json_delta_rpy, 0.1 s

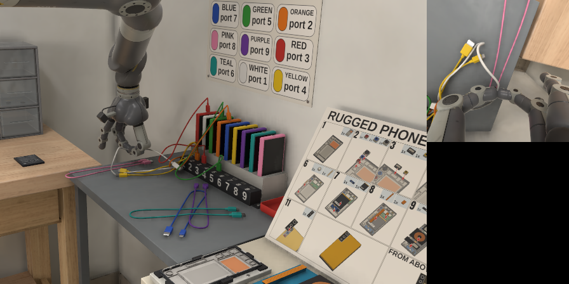R 700 109 41, 15 12 -98, 14 98 14, 0, tips 0 -12 157, 30 95 176, 0 6 160, -30 94 176. Base. Camera -263 -810 473, 80 53 -29, 56 -83 4

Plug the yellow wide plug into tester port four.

{}
